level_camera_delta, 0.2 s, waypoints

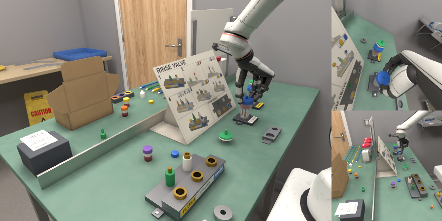R 329 347 845, -3 100 3, 89 1 46, 49, tips 21 31 177, 34 103 178, 9 100 177, -15 61 79, -31 59 72. Base. Camera 452, -1 42 91, 100 3 0

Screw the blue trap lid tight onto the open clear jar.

R498502501499549499485t504528494i498484497m500491497r500500500l501500500 B500500500
